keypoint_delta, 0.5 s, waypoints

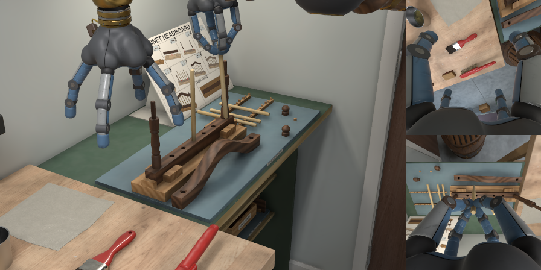R 39 436 1414, 16 98 -9, -96 13 -24, 6, tips 0 -13 177, 14 0 176, 0 12 176, -11 0 176. L -161 427 962, 0 100 0, 20 0 98, 195, tips 0 110 179, 110 0 179, 0 -110 179, -110 0 179. Base. Camera 777, -1 44 90, 100 1 0

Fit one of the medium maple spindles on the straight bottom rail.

R457509405471506511481501514t500522485i468500476m500468476r532500476 L500500500500500499500500499 B500500500
